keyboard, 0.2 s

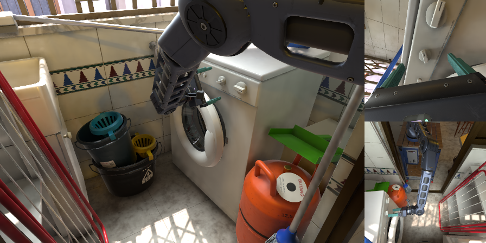R 113 362 833, 80 0 60, 30 86 -40, 110. Camera 1123, -1 54 84, 100 2 0

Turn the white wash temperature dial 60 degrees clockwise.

> a24 r1 s16
